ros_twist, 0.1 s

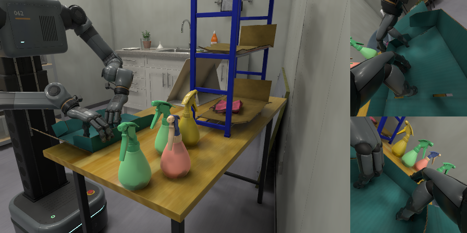R 541 -76 33, 27 6 -96, 95 17 28, 96, tips 17 -10 122, 29 102 125, 6 102 125, -18 102 121. L 477 64 18, 1 0 -100, -34 94 0, 54, tips 17 -11 123, 27 -84 124, 6 -80 124, -16 -82 121. Base. Camera 1250 -614 413, -53 78 -34, 83 55 -1

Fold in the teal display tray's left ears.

right_twist: {linear: {x: 0.001, y: -0.001, z: -0.009}, angular: {x: 0.00, y: 0.00, z: 0.00}}
right_gripper: {position: 0.079}
right_thumb: {thumb_x: 0.001, thumb_y: 0.013, thumb_z: 0.003}
right_index: {index_x: 0.000, index_y: 0.000, index_z: 0.000}
right_middle: {middle_x: 0.000, middle_y: 0.000, middle_z: 0.000}
right_ring: {ring_x: 0.000, ring_y: 0.000, ring_z: 0.000}
left_twist: {linear: {x: 0.000, y: 0.000, z: 0.000}, angular: {x: 0.00, y: 0.00, z: 0.00}}
left_gripper: {position: 0.039}
left_thumb: {thumb_x: 0.000, thumb_y: 0.000, thumb_z: 0.000}
left_index: {index_x: 0.000, index_y: 0.000, index_z: 0.000}
left_middle: {middle_x: 0.000, middle_y: 0.000, middle_z: 0.000}
left_ring: {ring_x: 0.000, ring_y: 0.000, ring_z: 0.000}
cmd_vel: {linear: {x: 0.000, y: 0.000}, angular: {z: 0.00}}
